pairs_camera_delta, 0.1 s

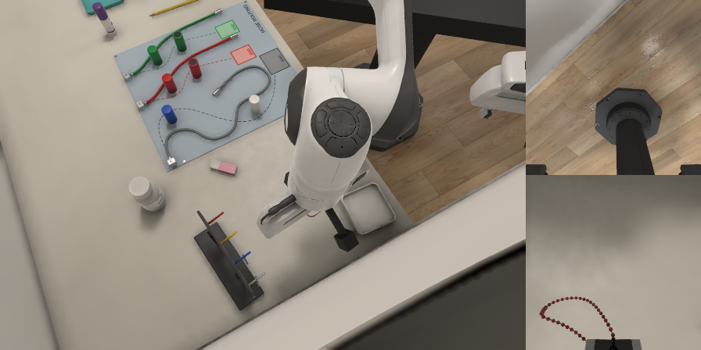R 79 63 648, -4 43 90, -82 50 -27, 2. L 489 -116 685, 3 36 93, -98 -19 10, 80. Camera 743, -3 -36 -93

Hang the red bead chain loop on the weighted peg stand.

R: position x=-45 y=-15 z=-5 rotation rx=-1.3 ry=-0.8 rz=+0.3 grip=+3 | L: position x=+0 y=+0 z=+0
